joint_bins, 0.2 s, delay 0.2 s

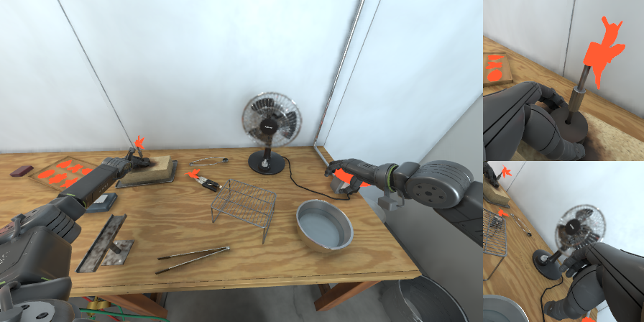R joints 54 65 -47 120 73 -49 11, 522 -180 1021, 26 22 -94, 72 60 35, 46, tips 13 10 105, 18 68 105, 3 69 105, -11 69 102, -23 71 92. L joints 44 60 -45 50 -134 24 -89, 630 629 865, 71 -21 -67, -28 -96 0, 53, tips 13 -6 104, 20 -70 105, 5 -71 105, -9 -34 55, -18 -33 50. Torso joints 691. Base. Head 13 39. Camera 137 20 1372, 76 17 -63, 22 -98 0

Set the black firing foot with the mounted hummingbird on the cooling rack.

128 128 128 128 128 128 128 146 128 128 128 128 128 128 128 128 128 128 128 128 128 128 128 128 128 128 128 128 128 128 111 130 111 126 127 135 127 128 137 126 128 128 126 128 128 127 128 128 128 128 128 128
